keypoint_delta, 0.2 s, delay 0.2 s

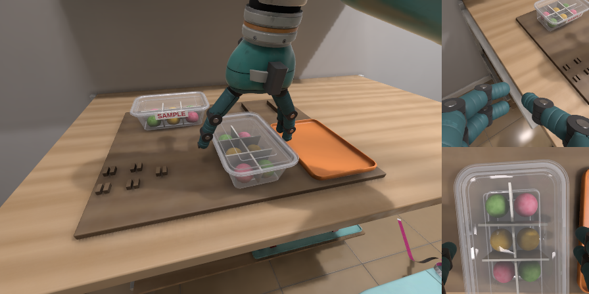R 44 169 267, -6 99 16, 97 2 26, 126, tips 0 -75 145, 12 73 146, -12 73 146. L -373 61 154, 22 75 62, 94 1 -35, 12, tips 0 15 146, 12 -14 147, -12 -14 147. Base. Head -14 36. Camera 232, 0 59 81, 100 0 0

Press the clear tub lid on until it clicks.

R500492500t500503500i500497500m500498500 L500500500496500502504500498t500499500i500501500m500501500 B500500500 E500499
